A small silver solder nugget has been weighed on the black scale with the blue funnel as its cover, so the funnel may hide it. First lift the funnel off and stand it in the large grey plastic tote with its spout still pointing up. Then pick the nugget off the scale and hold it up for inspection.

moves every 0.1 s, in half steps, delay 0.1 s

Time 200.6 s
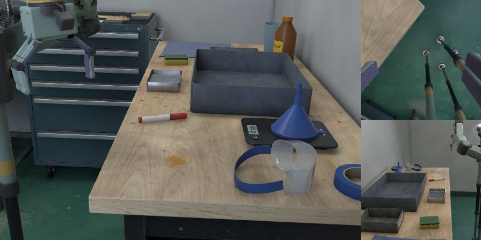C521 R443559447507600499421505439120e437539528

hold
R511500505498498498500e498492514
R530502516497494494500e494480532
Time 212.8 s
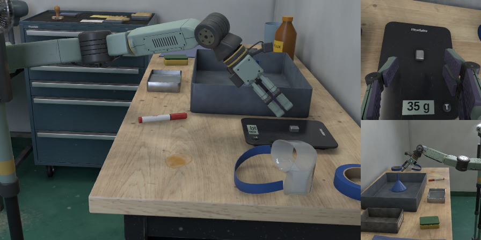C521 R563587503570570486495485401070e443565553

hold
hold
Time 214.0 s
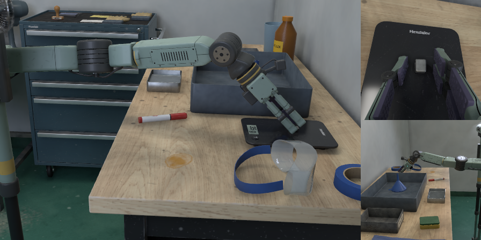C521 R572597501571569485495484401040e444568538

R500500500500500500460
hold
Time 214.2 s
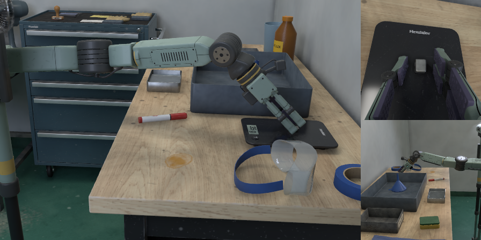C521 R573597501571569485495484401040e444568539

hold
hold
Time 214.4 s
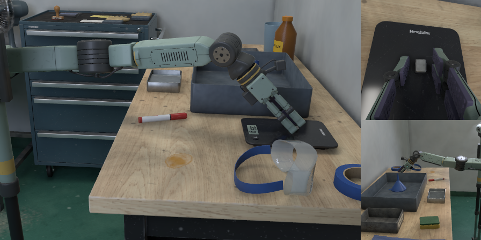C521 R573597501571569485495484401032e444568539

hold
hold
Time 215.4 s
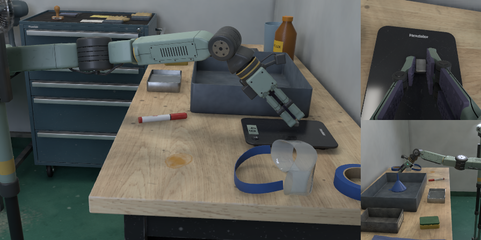C521 R572591501571569485495484401017e444566539

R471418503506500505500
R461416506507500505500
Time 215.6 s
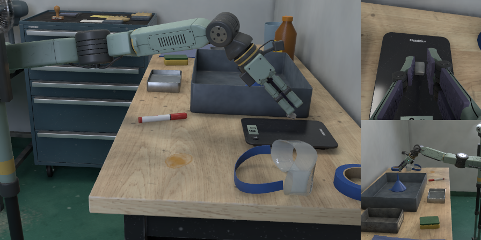C521 R569582502570570486495486401018e444562540

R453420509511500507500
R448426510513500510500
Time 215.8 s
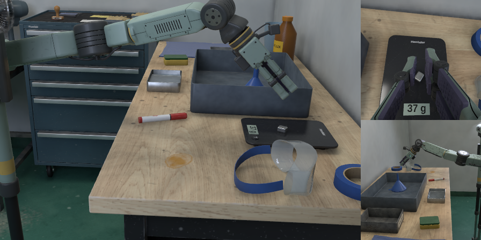C521 R564573502569571489495489401009e443557543

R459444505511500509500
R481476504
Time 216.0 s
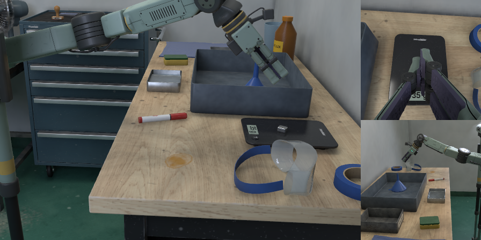C521 R559565503567574492496494400000e441551544

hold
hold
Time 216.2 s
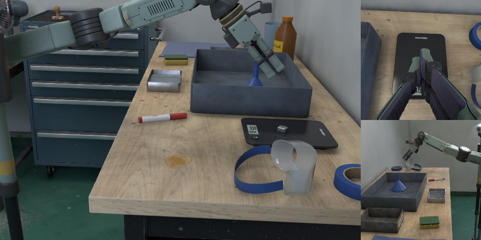C521 R558564504566575493496495400000e441549544

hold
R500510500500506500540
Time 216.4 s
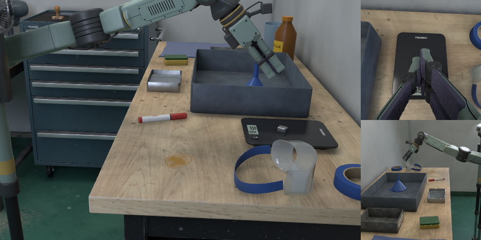C521 R558564504566575493496495400000e441549544

R502524500500514500540
R506540503500522500540
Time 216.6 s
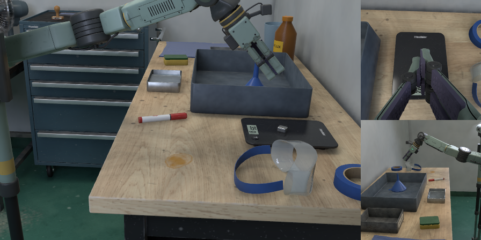C521 R558565504565575491492495400000e441550545

R506550501502530498540
R506558501502534498540
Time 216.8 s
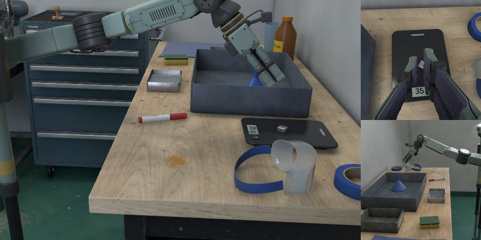C521 R558570504564575485483496402012e441553548

R504560500500534500535
R504560500500534500500
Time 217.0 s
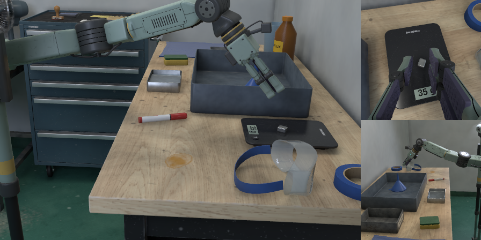C521 R559577504562575478470497405030e442557551

R506554501502530498500
R504542500502522498500
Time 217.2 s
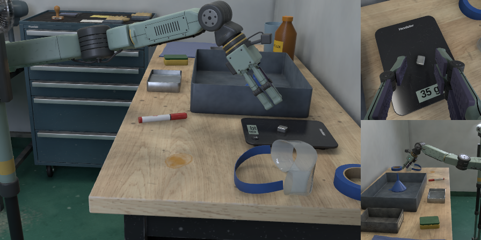C521 R560583504559575470458497409048e442561554

R502528500500516500500
hold
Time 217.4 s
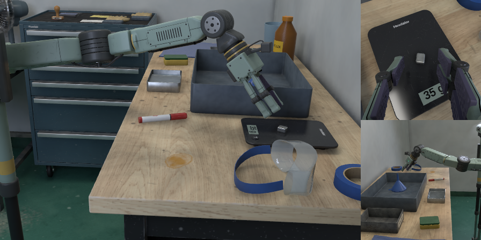C521 R560587504557575466452498413052e443564554

R500504500
hold
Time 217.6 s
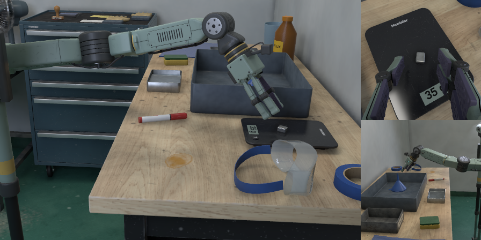C521 R560588504556575465450498414052e443565554

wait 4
R500502500
hold
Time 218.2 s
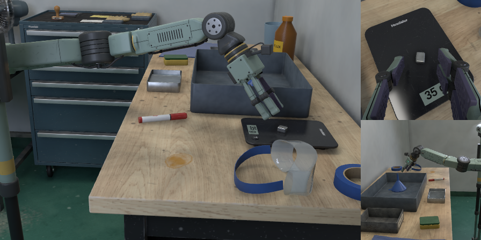C521 R560588504556575465450498413052e443565554

hold
hold
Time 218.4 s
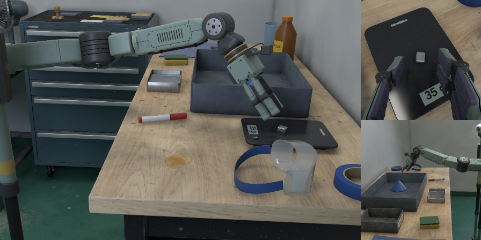C521 R560589504556575465450498413052e443565554

R508510497500504500486
R517522492500506500500
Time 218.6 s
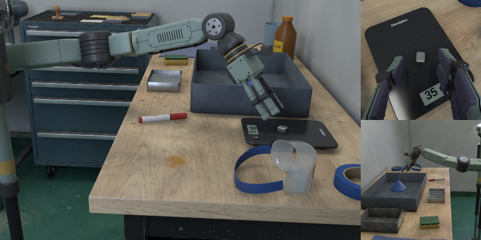C521 R560589504556575465450498414052e443565554

R522530486
R522530486500502498500
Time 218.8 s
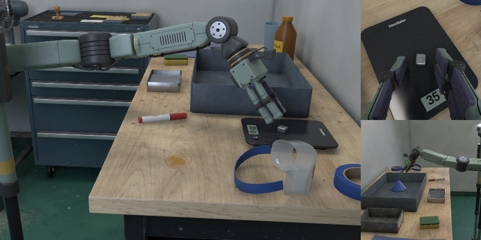C521 R562592503555575464448497415041e443566550

R519522490
R513516493
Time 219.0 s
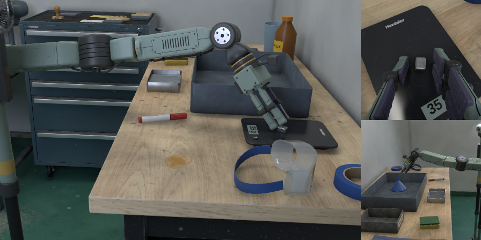C521 R565595501555575463447498415038e444566544

R507506495
hold
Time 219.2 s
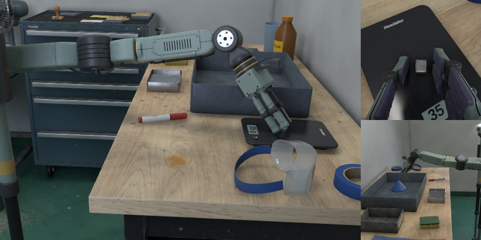C521 R566596501556575463447498415038e444566540

hold
hold
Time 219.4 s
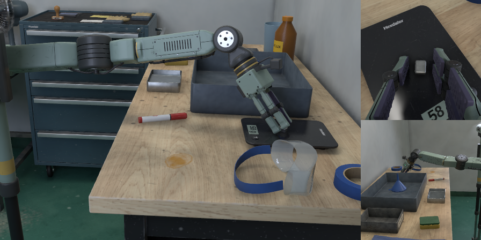C521 R566596500556575463447498415038e444565539

R500500500500500500462
hold
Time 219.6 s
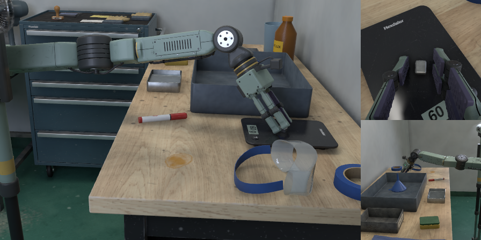C521 R566596500556575463447498415038e444565539

hold
hold
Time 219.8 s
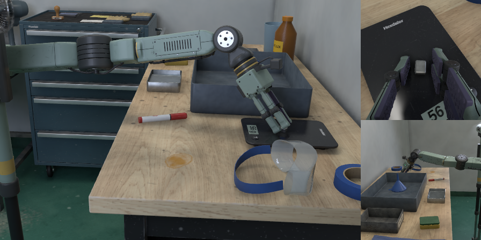C521 R566596500556575463447498415031e444565539

hold
hold
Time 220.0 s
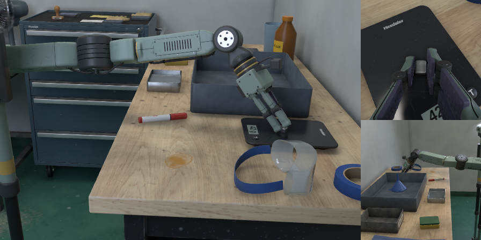C521 R566596500556575463447498415018e444565539

hold
hold
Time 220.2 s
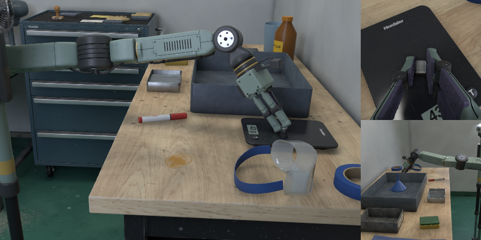C521 R566596500556575463447498415017e444565539

hold
hold
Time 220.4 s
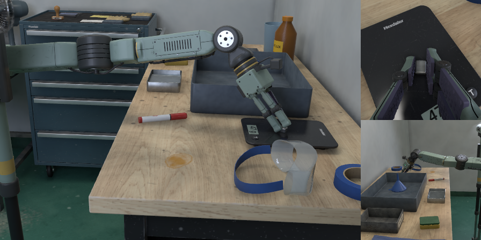C521 R566596500556575463447498415017e444565539

R494480501
R488458503
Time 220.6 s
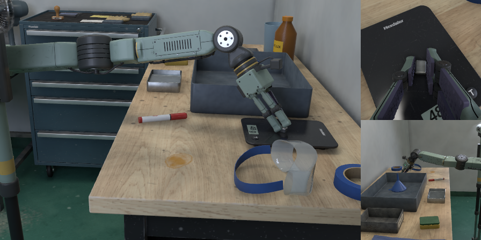C521 R566596500556575463447498415017e444565539

R479430504500498500500
R473412503502496502500
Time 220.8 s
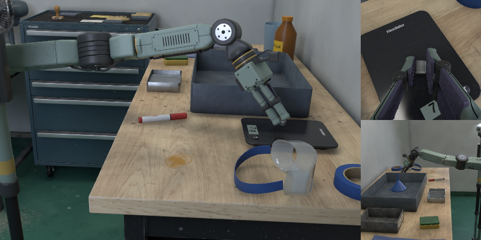C521 R564590501556575464447498415017e444564542

R467402504502494502500
R463400506502492502500
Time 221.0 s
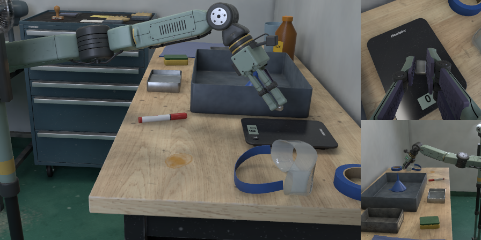C521 R561580501556575465449498414017e443560545

R461404510504490504500
R463412508506488505500
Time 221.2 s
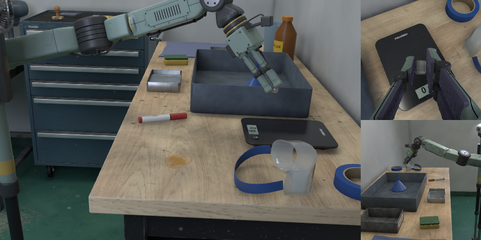C521 R557569502557576468452499412017e442555549

R469430505504490504500
R481458504502494502500
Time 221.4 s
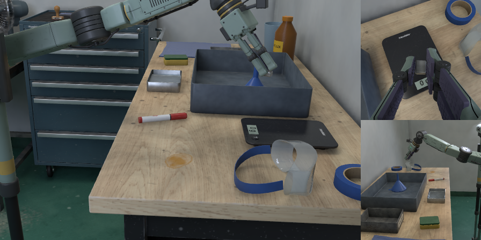C521 R553559503557577472456500410017e440549549

R492480501
hold
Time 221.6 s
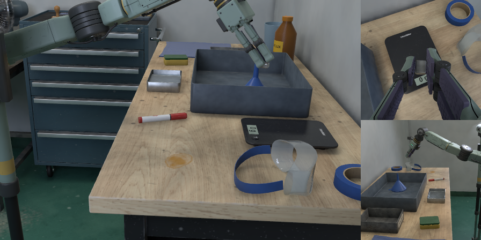C521 R551555503557578473458500409017e439546549

hold
hold
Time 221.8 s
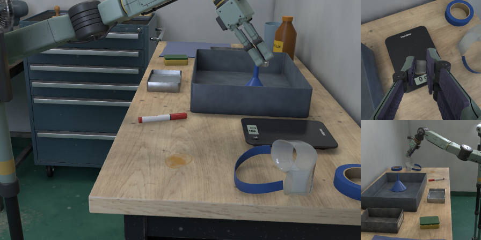C521 R551555503557578473458500409017e439545549

hold
hold
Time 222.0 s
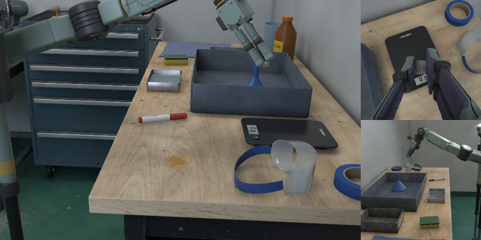C521 R551555503557578473458500409017e439545549

hold
hold
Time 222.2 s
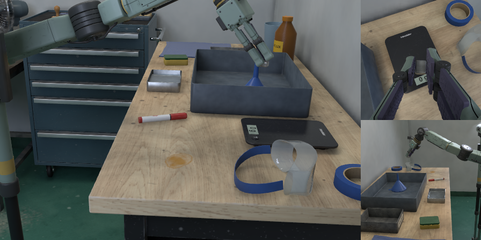C521 R551555503557578473458500409017e439545549

hold
hold
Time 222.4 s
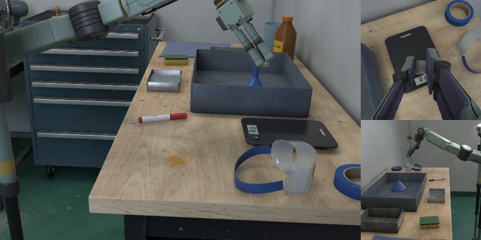C521 R551555503557578473458500409017e439545549

done
